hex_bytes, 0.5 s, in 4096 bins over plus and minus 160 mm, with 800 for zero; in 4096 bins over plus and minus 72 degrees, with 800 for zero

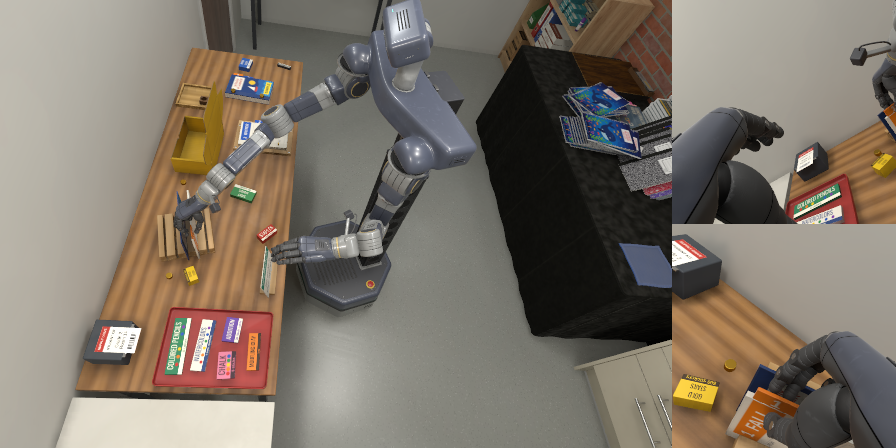R -330 1163 644, 0 97 -26, -97 -6 -25, 17, tips 16 31 124, 24 63 126, 6 63 125, -10 41 66, -21 39 60. L 13 993 490, -57 82 -5, 82 57 8, 96, tips 15 12 123, 21 -106 124, 4 -106 125, -13 -107 122, -28 -104 102. Base. Camera 1322, 12 85 52, 99 -14 0

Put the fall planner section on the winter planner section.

802806801800800800FFF8349627747DA7747CD7ED7697C5800800800800800800800800800800800800000800800800800800800800800800800800800800800800800800800
